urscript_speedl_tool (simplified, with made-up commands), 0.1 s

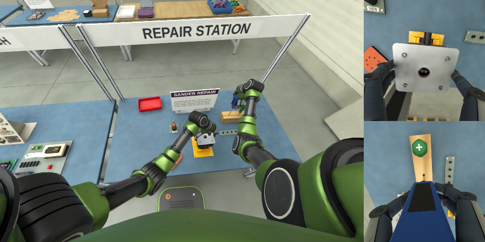R 386 731 601, -2 100 -1, 10 -1 -99, 35, tips 0 -27 144, 12 25 145, -12 25 146. L 151 769 357, 0 100 0, 99 0 12, 107, tips 0 62 146, 12 -62 147, -12 -62 147. Base. Head -4 58. Camera 944, 0 85 53, 100 0 0

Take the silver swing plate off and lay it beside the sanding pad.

right: speedl(in_tool([-0.001, -0.003, 0.096, 0.00, 0.00, 0.00]), a=5)
right: rq_move(214)
right: set_thumb([0.000, 0.000, 0.000])
right: set_index([0.000, 0.000, 0.000])
right: set_middle([0.000, 0.000, 0.000])
left: speedl(in_tool([-0.013, -0.162, -0.026, 0.00, 0.00, 0.00]), a=5)
left: rq_move(69)
left: set_thumb([0.000, 0.000, 0.000])
left: set_index([0.000, 0.000, 0.000])
left: set_middle([0.000, 0.000, 0.000])
set_base([0.000, 0.000, 0.00])
set_head([0.00, 0.00])
